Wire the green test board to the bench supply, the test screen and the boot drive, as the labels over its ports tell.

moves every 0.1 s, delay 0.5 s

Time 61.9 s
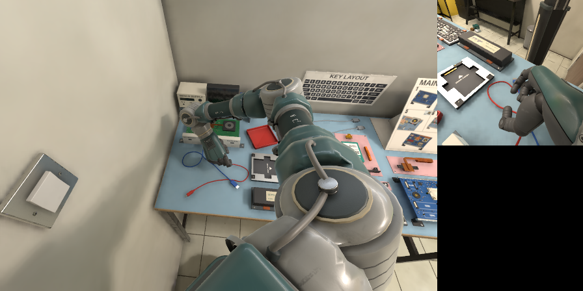C556 R512666348550586508520498402015t517526607i517567608m507543574r490540566l479539559e541584339 E458555

R506500491499519500500
R506500492500519500500
R505500491500519500500
R505500491500518500500
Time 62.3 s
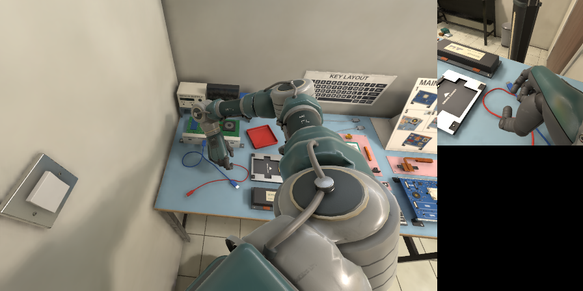C556 R515666344550586492489497401015t517526607i517567608m507543574r490540566l479539559e549584337 E458555

R506500491499518500500
R505499492499519500500
R505499492500519500500
R506500491500517501500
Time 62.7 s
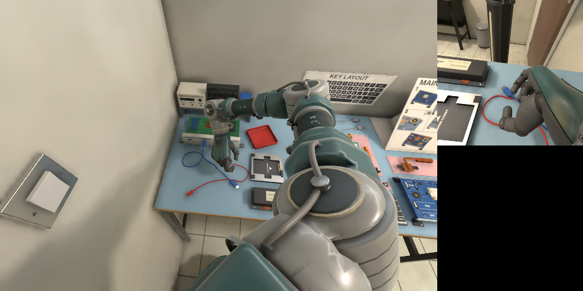C556 R518666340547586479466496406015t517526607i517567608m507543574r490540566l479539559e554583336 E458555

R505500492500515501500
R504500494500511500500
R502499496500506500500
hold
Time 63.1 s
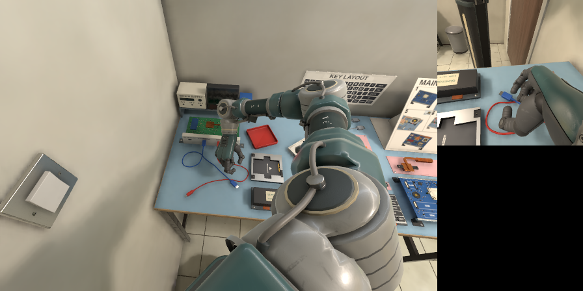C556 R519666337540585466441496419015t517526607i517567608m507543574r490540566l479539559e562581334 E458555

R500499498500501500500
hold
hold
R499505493501500501500t500502500i500499500
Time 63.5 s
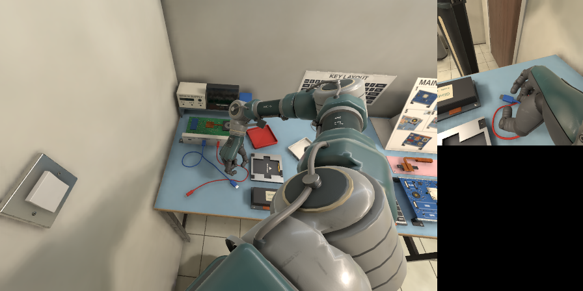C556 R521666334532585459426495432015t517526607i517567608m507543574r490540566l479539559e570578331 E458555

R497511488502499502500
R496518481503499503500
R495523477503500503500
R496522480503500503500
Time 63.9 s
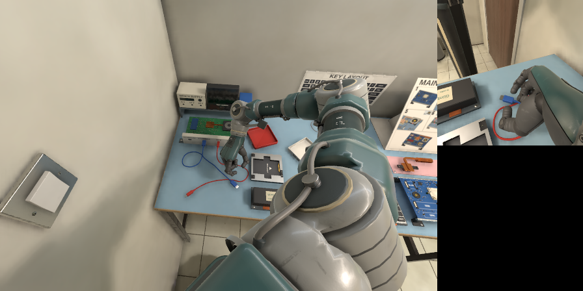C556 R521666334532585459426495433015t517526607i517567608m507543574r490540566l479539559e570578331 E458555

R497518487
R498515494501500501500
R499513497
R500510499
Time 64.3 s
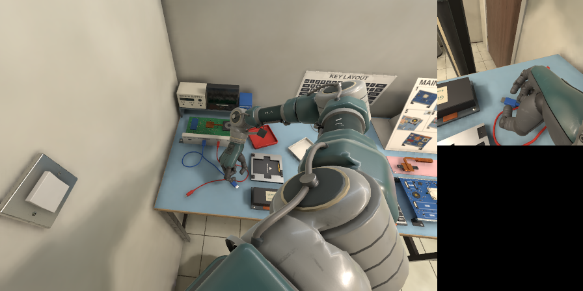C556 R520672328530587461426495432013t517527607i517567608m507543574r490540566l479539559e571579330 E458555

R500507498
R500503499
hold
Rm499500500
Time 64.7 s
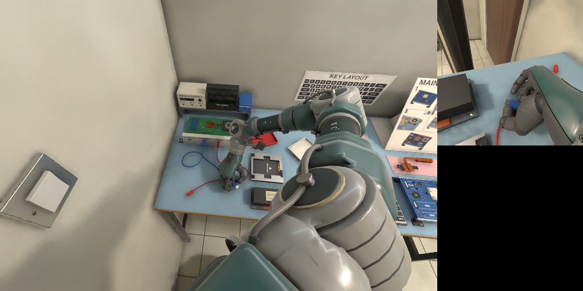C556 R519680324528589463427495432013t517528607i517567608m507543574r490540566l479539559e570583329 E458555

hold
Rt498500501
R500501499
R498501501
